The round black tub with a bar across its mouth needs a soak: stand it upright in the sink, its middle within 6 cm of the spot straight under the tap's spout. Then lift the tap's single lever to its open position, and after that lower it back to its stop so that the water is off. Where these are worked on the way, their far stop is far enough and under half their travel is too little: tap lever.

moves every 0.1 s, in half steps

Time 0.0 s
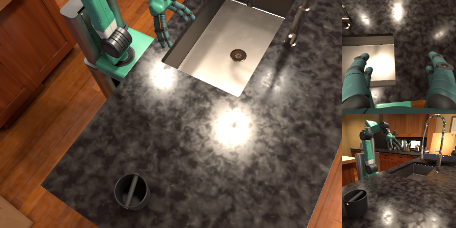C564 R490699430546581465445495417126t518426647i518574647m482574647r482426647e399671488

hold
R499502483501504504500
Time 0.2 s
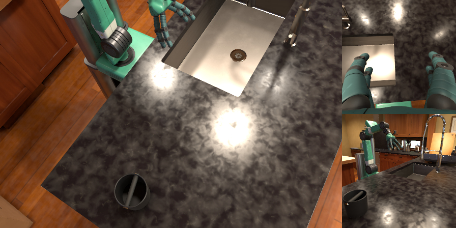C564 R490699430546581465445495417126t518426647i518574647m482574647r482426647e399671488

R499506456503510508500
R494514426503514510500
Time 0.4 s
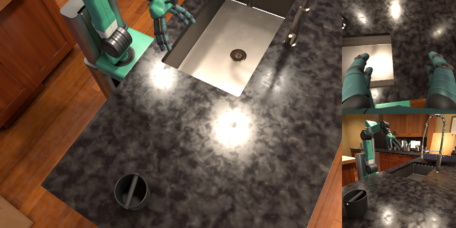C564 R490700425542583464442495419126t518426647i518574647m482574647r482426647e402671487

R487520407501518512500
R473524399497522510500
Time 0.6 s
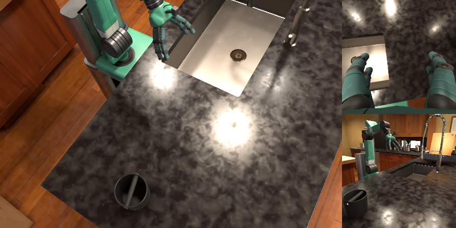C564 R488702415536585462437492423126t518426647i518574647m482574647r482426647e407670484

R465528398495524504500
R456530403492522499500
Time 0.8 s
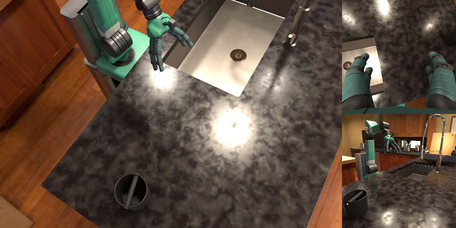C564 R484705405533585458431491428126t518426647i518574647m482574647r482426647e410670482

R450530405490522497500
R447534407488522497500
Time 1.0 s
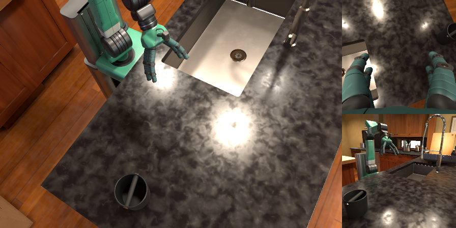C564 R479708395530583453426489434126t518426647i518574647m482574647r482426647e411670481

R446536410488522494500
R443536413485522491500
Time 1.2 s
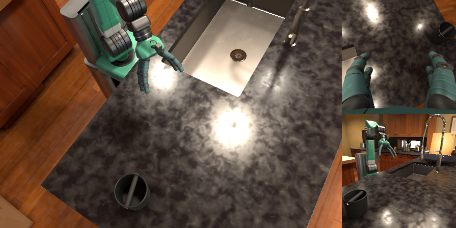C564 R474711386528580447421489440126t518426647i518574647m482574647r482426647e412670480

R440534412485522491500
R440536412485522491500
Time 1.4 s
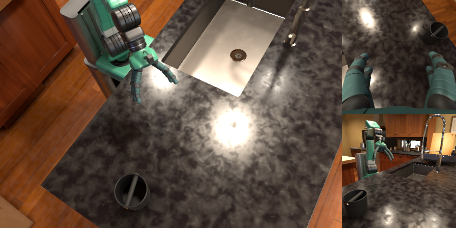C564 R468715377527577442416489446126t518426647i518574647m482574647r482426647e413670479

R440538412487522490500
R440538412486522488500
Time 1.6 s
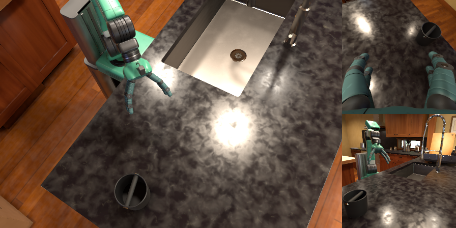C564 R462718368525573437412490453126t518426647i518574647m482574647r482426647e414670477

R440538412486522488500
R441538414486522488500
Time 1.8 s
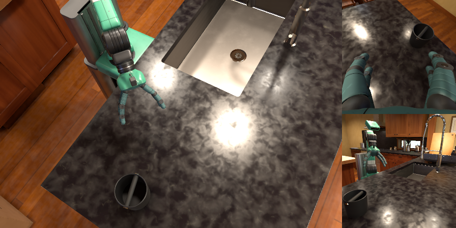C564 R456722359523569432409492460126t518426647i518574647m482574647r482426647e415670474

R441540414486522488500
R443540413484522489500
